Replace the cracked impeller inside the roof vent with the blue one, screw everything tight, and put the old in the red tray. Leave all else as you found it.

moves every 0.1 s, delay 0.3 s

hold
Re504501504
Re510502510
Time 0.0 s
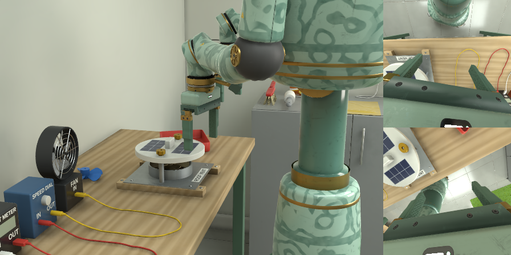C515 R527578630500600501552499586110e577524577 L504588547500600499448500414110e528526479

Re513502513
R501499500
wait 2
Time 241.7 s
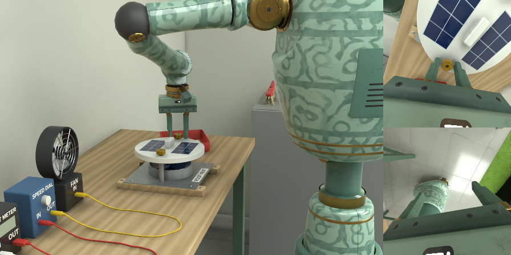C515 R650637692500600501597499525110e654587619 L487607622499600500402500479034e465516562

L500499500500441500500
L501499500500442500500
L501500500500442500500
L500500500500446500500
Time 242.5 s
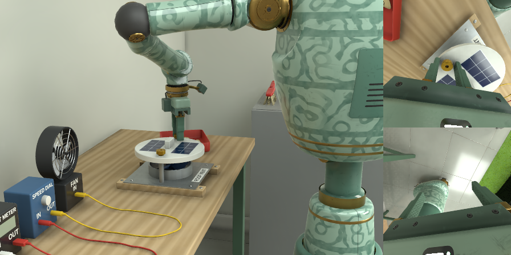C515 R650637692500600501597499525110e654587619 L488607622499600500538500408034e465517563

hold
L500500500500504500466
L500500500500525500500
L500500500500547500500
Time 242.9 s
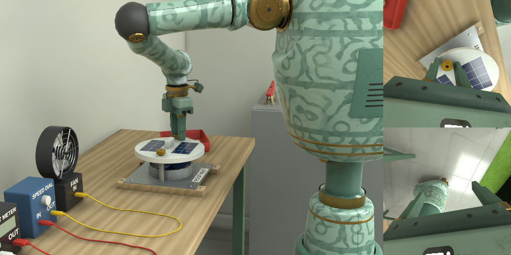C515 R650637692500600501597499525110e654587619 L488607622499600500548501412034e465516562

L500500500500557500500
L500500500500558500500
L500500500500558500500
L500500500500558500500
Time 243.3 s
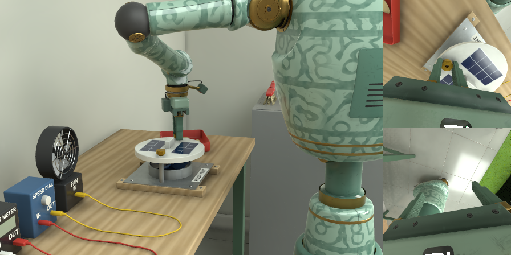C515 R650637692500600501597499525110e654587619 L488607622500600500513500401023e465516562

L500500500500559500500
L500500500500559500500
L500500500500558500500
L500500500501558500500
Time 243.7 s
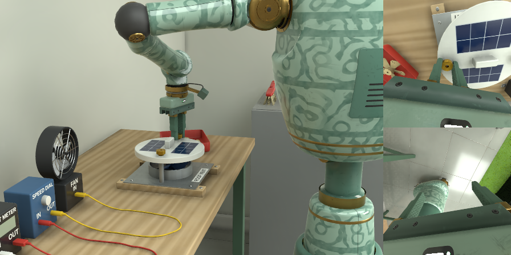C515 R650637692500600501597499525110e654587619 L488607621500600500424500435023e465517563

L500500500501559500500
L500500500500559500500
L500500500500558500500
L500500500500558500500
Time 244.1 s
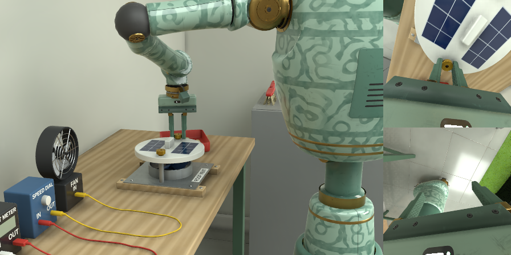C515 R650637692500600501597499525110e654587619 L487607621500600500400500508023e465516563

L500500500501559500500
L500500500501559500500
L500500500501558500500
L500500500501558500500
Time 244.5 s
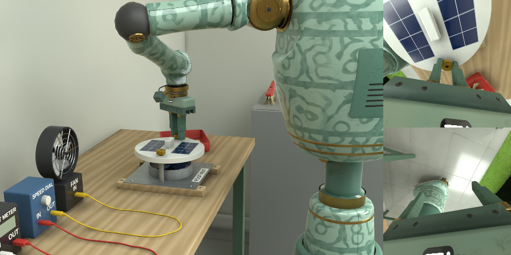C515 R650637692500600501597499525110e654587619 L487607621500600500443500582023e465517563

L500500500501559500500
L500500500501559500500
L500500500501558500500
L500500500501558500500
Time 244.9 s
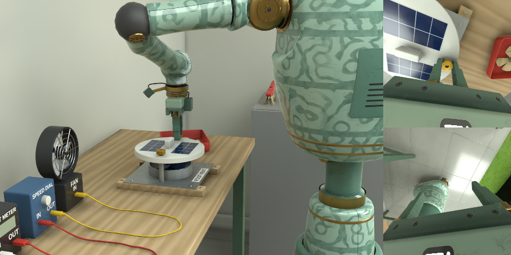C515 R650637692500600501597499525110e654587619 L487607621500600500528500596023e465517563

L500500500501559500500
L500500500501559500500
L500500500501558500500
L500500500500554500500
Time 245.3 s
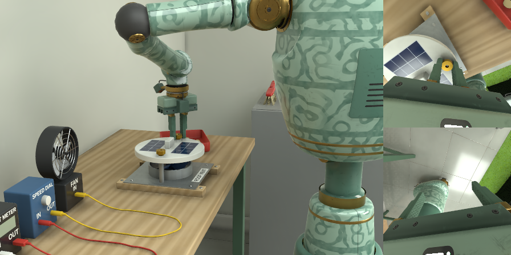C515 R650637692500600501597499525110e654587619 L487607622499600500592501538023e465517563

L500500500500534500500
hold
L500500500500502500500
hold
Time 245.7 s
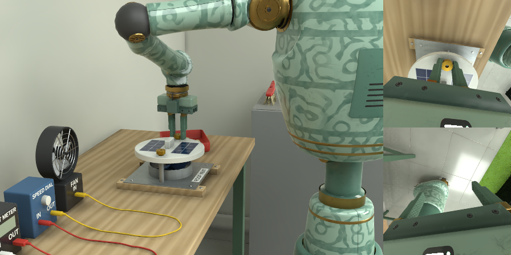C515 R650637692500600501597499525110e654587619 L487607622500600500586500449023e465517563

hold
L500500500500476500511
L500500500500451500500
L500500500500443500500
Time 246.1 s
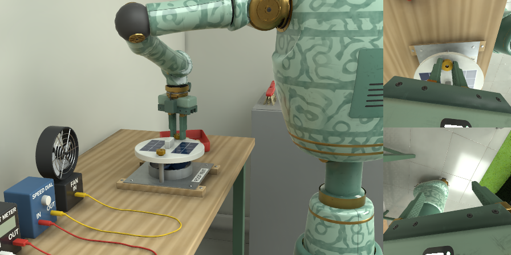C515 R650637692500600501597499525110e654587619 L487607622500600500584500445023e465517563

L500500499500443500500
L501499499500443500500
L501499500500443500500
L500500500500443500500
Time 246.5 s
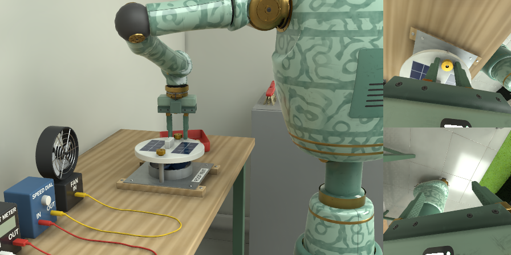C515 R650637692500600501597499525110e654587619 L487607622500600500599500511034e465517563

L500500500500443500500
L500500500500443500500
L500499500500443500500
L500499500500443499500
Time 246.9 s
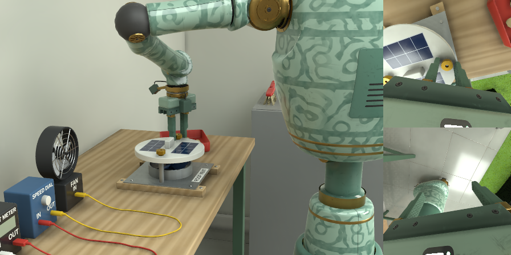C515 R650637692500600501597499525110e654587619 L487607621500600500556500583034e465517563

L500500500500443499500
L500500499499443500500
L501500499499443500500
L501499500500443500500
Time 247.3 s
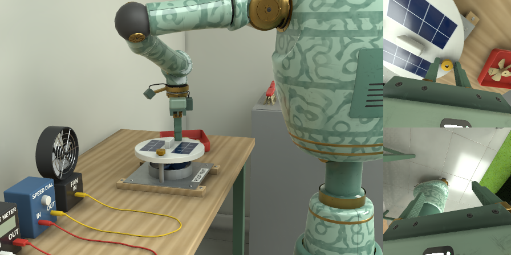C515 R650637692500600501597499525110e654587619 L487607622500600501473500596034e465516562

L500499500500443500500
L500500500500443500500
L500500500500443500500
L500500500500443500500
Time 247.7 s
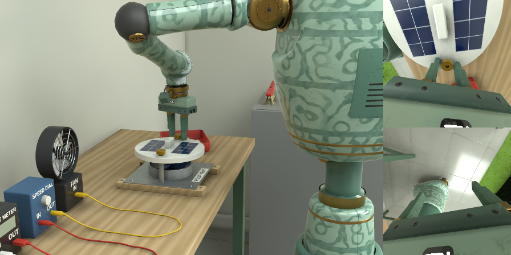C515 R650637692500600501597499525110e654587619 L488607621500600500409500541034e465516562

L500499500500443500500
L501499500500443499500
L501499500500443499500
L500500500500443500500
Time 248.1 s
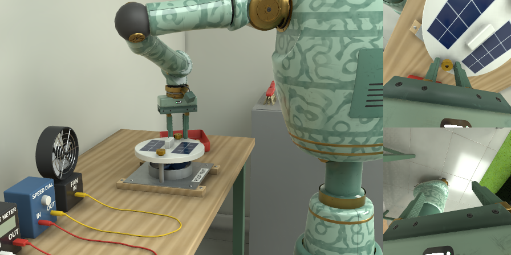C515 R650637692500600501597499525110e654587619 L487607622499600500410500457034e465517563

L500500500500447500500
L500500499500467500500
L500500499500488500500
hold
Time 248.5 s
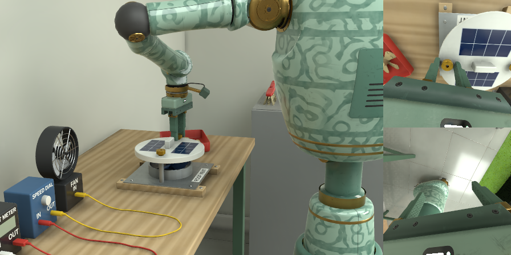C515 R650637692500600501597499525110e654587619 L487607622500600500464500407034e465516563

hold
L500499500500525500466
L500499500500550500500
L500500500500558500500
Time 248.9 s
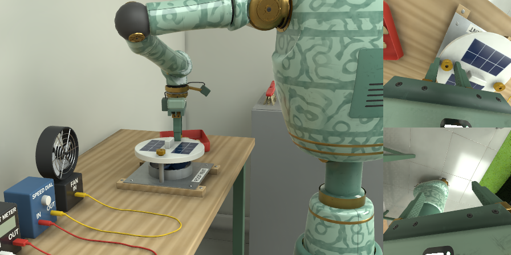C515 R650637692500600501597499525110e654587619 L488607621500600500494500400034e465516562

L500500500500558500500
L500500500500559500500
L500500500500559500500
L500500500501559500500
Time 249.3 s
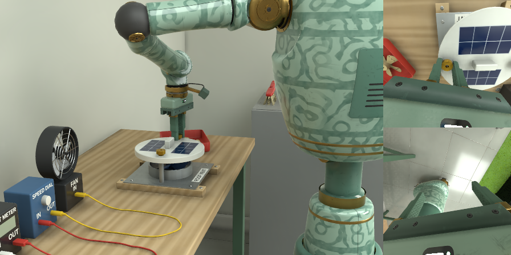C515 R650637692500600501597499525110e654587619 L488607621500600500439500421024e465516562

L500500500501558500500
L500500500500558500500
L500500500500558500500
L500500500501558500500
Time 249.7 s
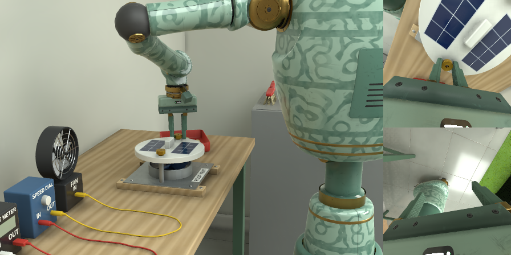C515 R650637692500600501597499525110e654587619 L487607621500600500400500498024e465517563

L500500500501559500500
L500500500500559501500
L500500500500558501500
L500500500501558500500
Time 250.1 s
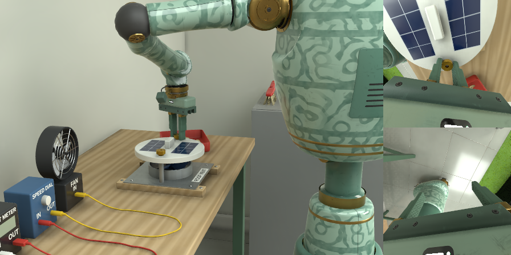C515 R650637692500600501597499525110e654587619 L487607621500600500435500576024e465517563

L500500500501559500500
L500500500500560500500
L500500500500560500500
L500500500501560500500
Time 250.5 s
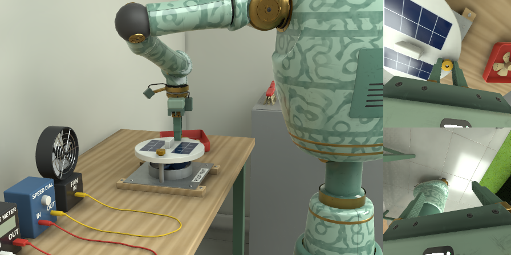C515 R650637692500600501597499525110e654587619 L487607621500600500528500596023e465517563

L501500499501557500500
L501500499500536500500
L500499500500513500500
hold
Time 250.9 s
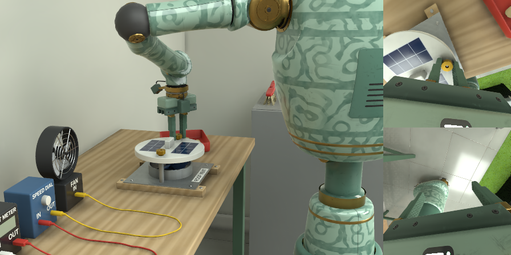C515 R650637692500600501597499525110e654587619 L487607622500600500592500539025e465517563

hold
L500499500500501500536
hold
hold
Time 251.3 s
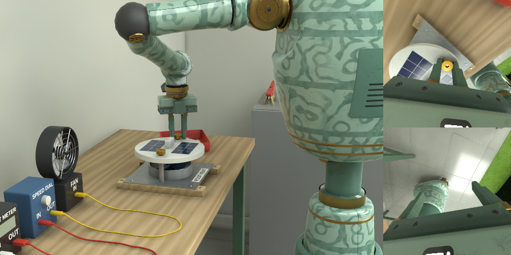C515 R650637692500600501597499525110e654587619 L488607621500600500598500520024e465517563

hold
L501499500
L500491500
L500481500
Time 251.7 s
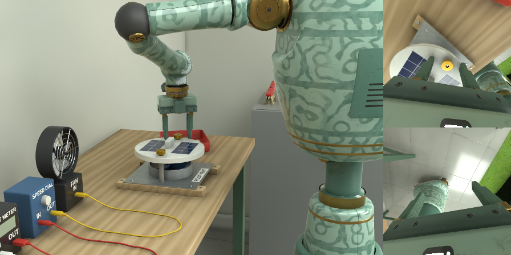C515 R650637692500600501597499525110e654587619 L487607621500600500598500519060e465517563

L500472500
L501466500
L500467499
L500471500
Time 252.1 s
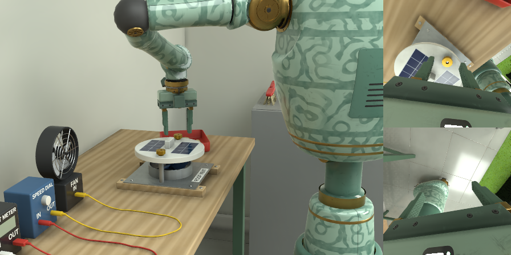C515 R650637692500600501597499525110e654587619 L488601621500600500598500519060e465513562

L500477500
L500484500
L500491500
hold
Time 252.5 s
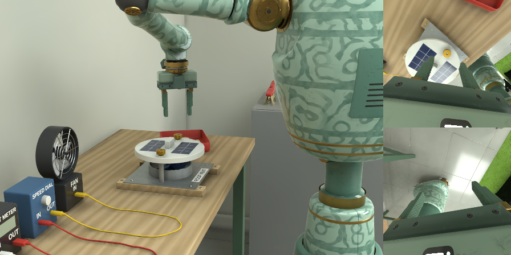C515 R650637692500600501597499525110e654587619 L488587621500600500598500519060e466499561

hold
hold
hold
hold
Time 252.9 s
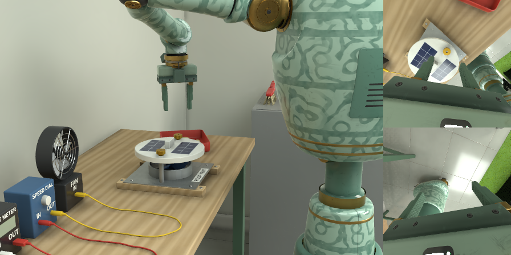C515 R650637692500600501597499525110e654587619 L488584622500600500598500519060e466497561

hold
hold
hold
hold
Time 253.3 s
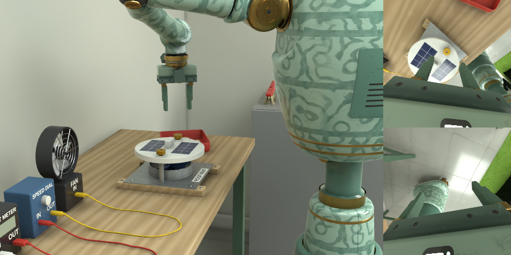C515 R650637692500600501597499525110e654587619 L488584621500600500598500519060e466497561

hold
hold
hold
hold
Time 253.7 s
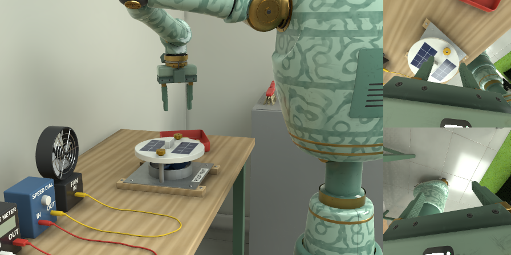C515 R650637692500600501597499525110e654587619 L488584621500600500598500519060e466497561

done
